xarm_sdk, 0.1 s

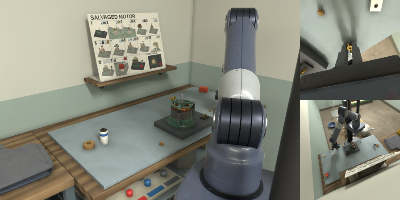R 198 -549 32, 0 0 -100, -65 -76 0, 12. Base. Camera -24 585 514, 46 -82 -35, -87 -49 0
arm.set_servo_cartesian([197.7, -549.0, 32.4, 179.9, -0.1, -40.9])
arm.set_gripper_position(96)
base.move(0.0, 0.0, 0.0)

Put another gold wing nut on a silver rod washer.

arm.set_servo_cartesian([213.5, -524.8, 64.7, 179.8, -0.2, -40.9])
arm.set_gripper_position(4)
base.move(-0.1, -0.1, 0.0)
